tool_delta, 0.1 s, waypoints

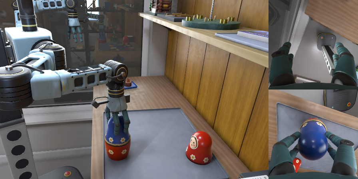R -56 446 642, 2 100 1, -45 0 90, 62, tips 19 -40 131, 19 38 131, -19 40 131, -19 -41 131. L -390 252 1353, 0 100 0, 58 0 -81, 112, tips 19 66 131, 19 -66 131, -19 -66 131, -19 66 131. Base. Camera 588, 1 41 91, 100 -2 0

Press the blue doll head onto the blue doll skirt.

R500500480500500500520t500488500i500514500m500513500r500489500 L500501499 B500500500
